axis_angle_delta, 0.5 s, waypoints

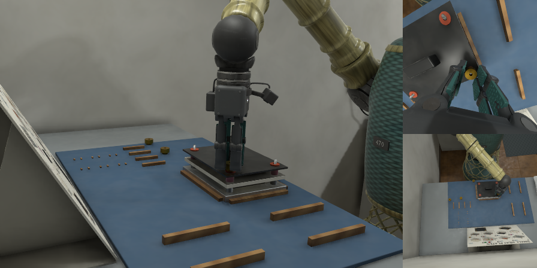R 702 175 92, 0 0 -100, 50 87 0, 26. Base. Camera 991 930 342, -28 -93 -24, -96 28 3

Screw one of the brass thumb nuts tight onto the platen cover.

position: 0.1 0.5 -0.1; rotation: -0.02 0.07 1.00 4.8; gripper: 2.5
base: 0.0 0.0 -0.1
